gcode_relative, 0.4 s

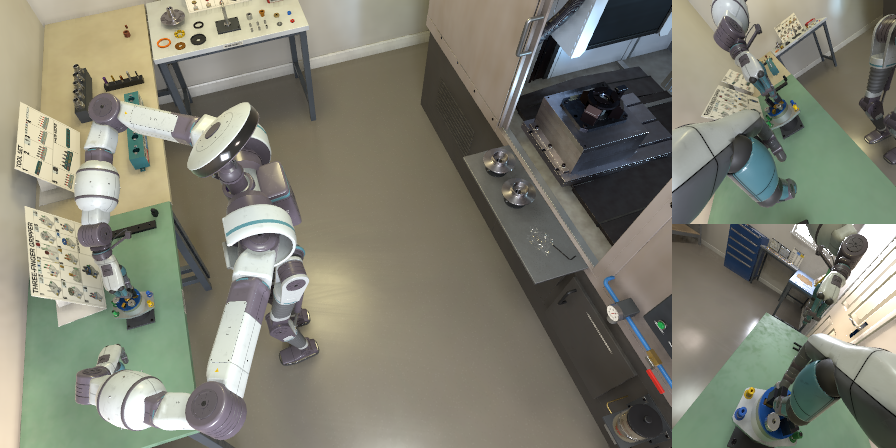R 524 31 189, -1 0 -100, 7 100 -1, 4, tips 22 41 153, 24 74 155, 9 56 78. L 544 327 202, 2 1 -100, -6 100 0, 19, tips 22 -31 153, 23 -85 155, 9 -55 93. Base. Camera -76 993 1805, -11 -52 -84, -96 28 -5

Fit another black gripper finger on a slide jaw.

T1 G91 G1 X-0.5 Y1.0 Z-4.9 A-1.0 B1.5 C0.7 S0.0
